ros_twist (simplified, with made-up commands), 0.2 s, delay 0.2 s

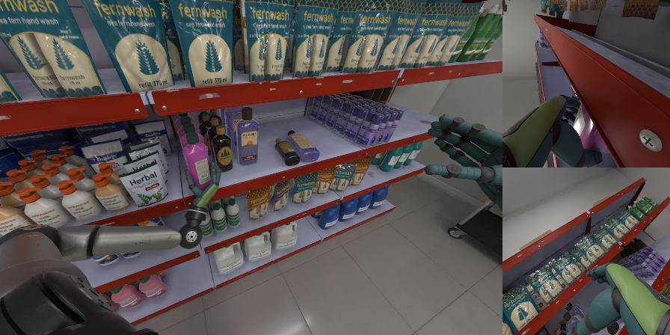R 497 -123 322, 13 99 8, 92 -15 35, 96, tips 15 -12 123, 21 106 124, 4 106 125, -13 107 122, -28 104 102. L 464 429 91, 39 68 62, -87 50 -1, 71, tips 15 -5 124, 21 -90 125, 4 -91 125, -12 -87 122, -28 -88 110. Camera 127 41 465, 70 37 -61, 47 -88 0

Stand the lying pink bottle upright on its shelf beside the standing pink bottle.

right_twist: {linear: {x: 0.000, y: 0.000, z: 0.000}, angular: {x: 0.00, y: 0.00, z: 0.00}}
right_gripper: {position: 0.096}
right_thumb: {thumb_x: 0.000, thumb_y: 0.000, thumb_z: 0.000}
right_index: {index_x: 0.000, index_y: 0.000, index_z: 0.000}
right_middle: {middle_x: 0.000, middle_y: 0.000, middle_z: 0.000}
right_ring: {ring_x: 0.000, ring_y: 0.000, ring_z: 0.000}
right_little: {little_x: 0.000, little_y: 0.000, little_z: 0.000}
left_twist: {linear: {x: 0.000, y: 0.000, z: 0.000}, angular: {x: 0.00, y: 0.00, z: 0.00}}
left_gripper: {position: 0.070}
left_thumb: {thumb_x: 0.001, thumb_y: 0.142, thumb_z: 0.015}
left_index: {index_x: 0.004, index_y: -0.081, index_z: 0.000}
left_middle: {middle_x: 0.000, middle_y: -0.050, middle_z: 0.005}
left_ring: {ring_x: 0.000, ring_y: -0.025, ring_z: 0.000}
left_little: {little_x: 0.000, little_y: -0.005, little_z: 0.000}
